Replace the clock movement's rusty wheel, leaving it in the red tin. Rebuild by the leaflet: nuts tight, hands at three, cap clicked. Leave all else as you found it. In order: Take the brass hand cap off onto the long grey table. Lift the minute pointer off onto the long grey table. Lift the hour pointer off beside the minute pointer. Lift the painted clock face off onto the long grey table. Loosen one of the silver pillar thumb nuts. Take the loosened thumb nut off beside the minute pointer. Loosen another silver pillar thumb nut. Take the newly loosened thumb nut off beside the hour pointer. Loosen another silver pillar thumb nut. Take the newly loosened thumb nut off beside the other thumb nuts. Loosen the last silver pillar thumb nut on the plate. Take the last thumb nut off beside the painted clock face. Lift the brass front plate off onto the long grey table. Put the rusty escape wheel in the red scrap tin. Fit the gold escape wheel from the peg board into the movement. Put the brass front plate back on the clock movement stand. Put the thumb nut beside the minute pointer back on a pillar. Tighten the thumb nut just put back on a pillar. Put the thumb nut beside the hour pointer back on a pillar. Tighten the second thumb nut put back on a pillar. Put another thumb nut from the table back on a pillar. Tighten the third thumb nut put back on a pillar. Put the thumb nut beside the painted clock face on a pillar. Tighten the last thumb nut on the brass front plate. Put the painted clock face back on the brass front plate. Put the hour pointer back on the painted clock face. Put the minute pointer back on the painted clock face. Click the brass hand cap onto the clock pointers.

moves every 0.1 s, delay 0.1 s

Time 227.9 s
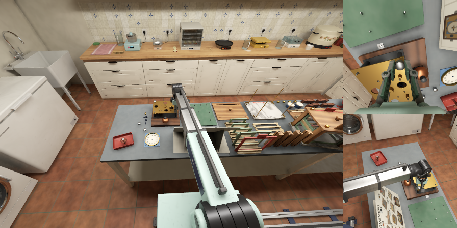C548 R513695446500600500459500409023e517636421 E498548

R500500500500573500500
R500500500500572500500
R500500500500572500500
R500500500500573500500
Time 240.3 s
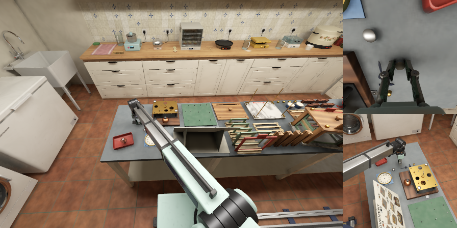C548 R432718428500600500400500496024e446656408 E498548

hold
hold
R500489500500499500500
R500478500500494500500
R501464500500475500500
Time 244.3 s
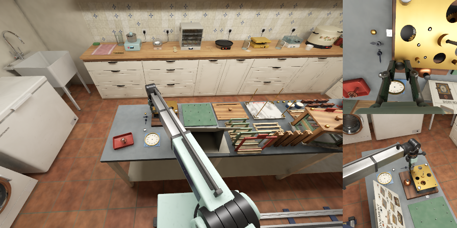C548 R465695444500600500599500514023e475636421 E498548

R500501500500567500500
R500501500500571500500
R500501500500572500500
R500501500500573500500
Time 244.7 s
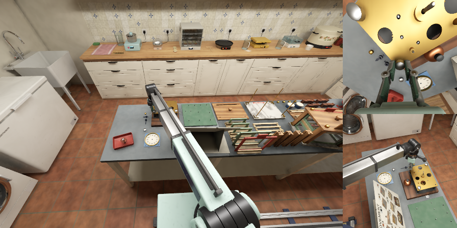C548 R465695444500600500573500432023e475636421 E498548

R500501500500573500500
R500501500500573500500
R500501500500572500500
R500501500500572500500
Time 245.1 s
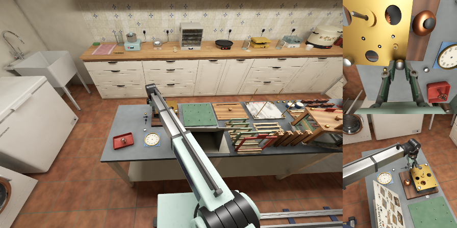C548 R465695444500600500492500400023e475636421 E498548

R500501500500573500500
R500500500500573500500
R500500500500573500500
R500500500500573500500
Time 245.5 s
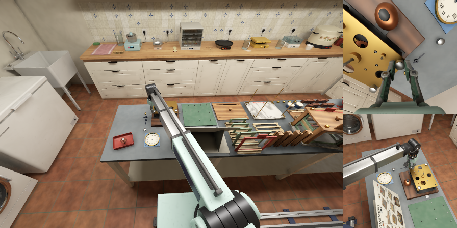C548 R465695444500600500417500444023e475636421 E498548

R500500499500572500500
R500500499500572500500
R500500499500572500500
R500500499500573500500
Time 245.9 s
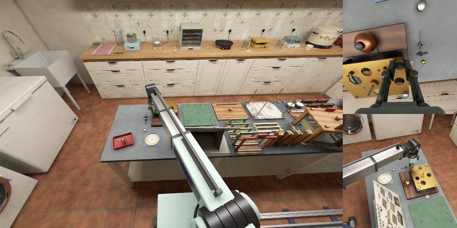C548 R465695444500600500404500529023e475636420 E498548

R500500499500573500500
R500500500500573500500
R500500500500572500500
R500500500500572500500
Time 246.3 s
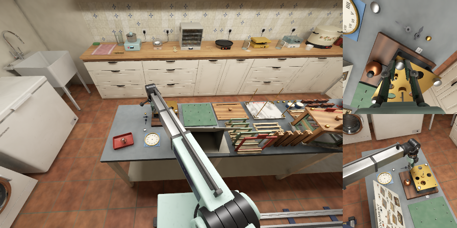C548 R466695444500600500453500588023e475636420 E498548

R500500500500573500500
R500500500500571500500
R500500500500563500500
R500500500500553500500
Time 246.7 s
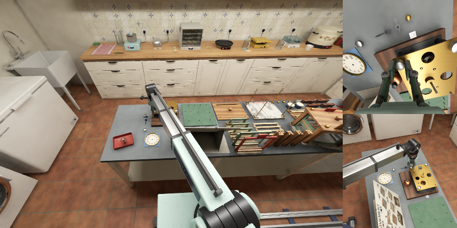C548 R466695444500600500537500593023e475636421 E498548

R500500500500542500500
R500500500500532500510
R500500500500519500508
R500500500500509500500
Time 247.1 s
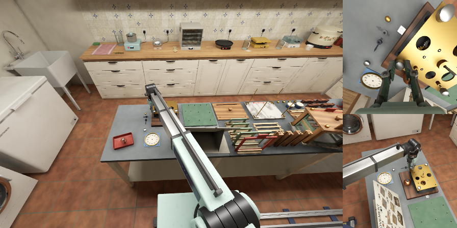C548 R466695444500600500578500562032e475636421 E498548

hold
R500500500500496500500
R500500500500475500500
R500500500500452500500
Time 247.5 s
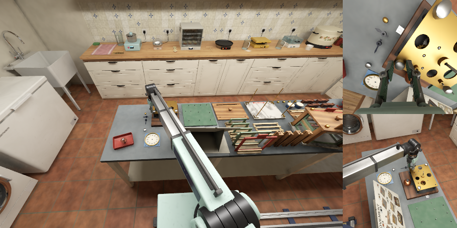C548 R466695444500600500578500563031e475636421 E498548

R500500500500435500500
R500500500500429500500
R500500500500428500500
R500500500500428500500
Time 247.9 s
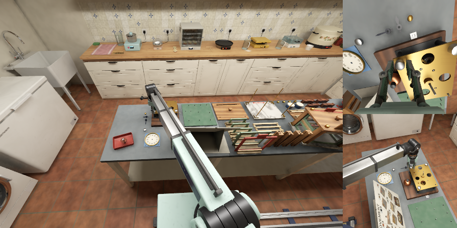C548 R466695444500600500501500600031e475636420 E498548

R500500500500427500500
R500500500500427500500
R500500500499427500500
R500500500499428500500
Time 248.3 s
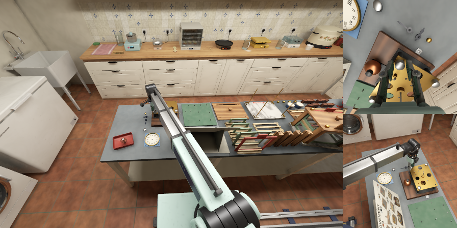C548 R466695443500600500423500563031e475636420 E498548

R500500500500428500500
R500500500500427500500
R500500500500427500500
R500500500500427500500
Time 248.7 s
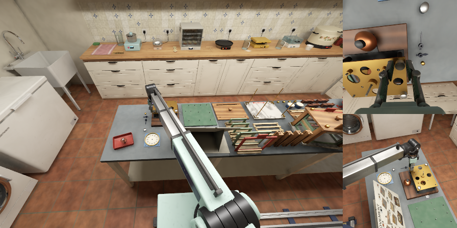C548 R466695443500600500400500490031e475636420 E498548

R500500500500428500500
R500500500500428500500
R500500500500427500500
R500500500500427500500
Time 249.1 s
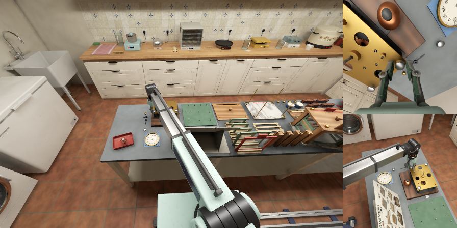C548 R466695444500600500455500411031e475636421 E498548

R500500500500427500500
R500500500500429500500
R500500500500437500500
R500500500500447500500
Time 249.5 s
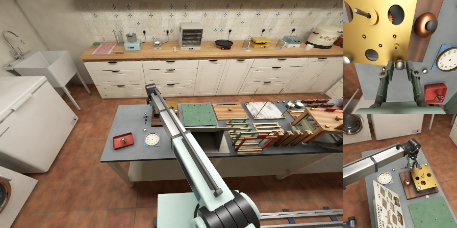C548 R466695444500600500538500408031e475636421 E498548

R500500500500459500500
R500500500500469500468
R500500500500481500500
hold
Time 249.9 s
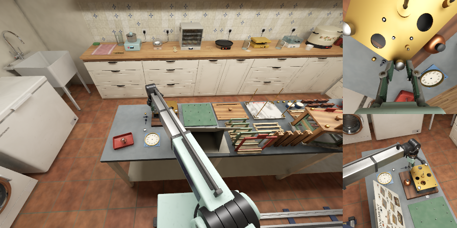C548 R466695444500600500571500430027e475636421 E498548

hold
hold
hold
R500500500500525500500
R500500500500550500500
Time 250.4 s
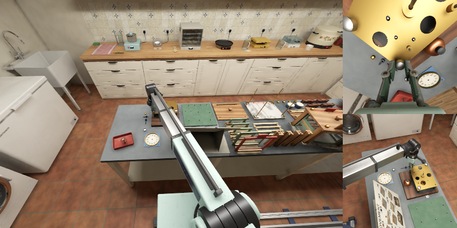C548 R466695444500600500574500433023e475636421 E498548

R500500500500567500500
R500500500500571500500
R500500500500572500500
R500500500500572500500
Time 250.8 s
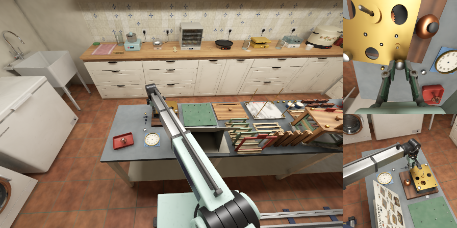C548 R465695444500600500503500400023e475636421 E498548

R500500500500573500500
R500500500500573500500
R500500500500573500500
R500500500500572500500
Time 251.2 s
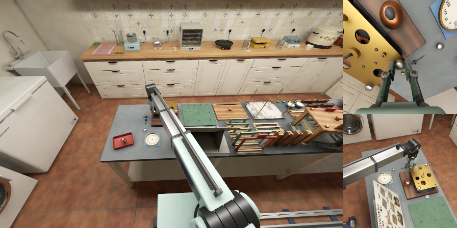C548 R465695444500600500432500427023e475636421 E498548

R500500500500572500500
R500500500500573500500
R500500500500573500500
R500500500500573500500
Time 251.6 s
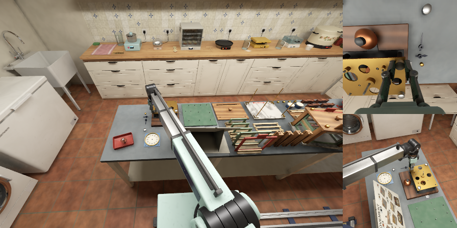C548 R466695444500600500400500507023e475636420 E498548

R500500500500573500500
R500500500500573500500
R500500500500572500500
R500500500500572500500
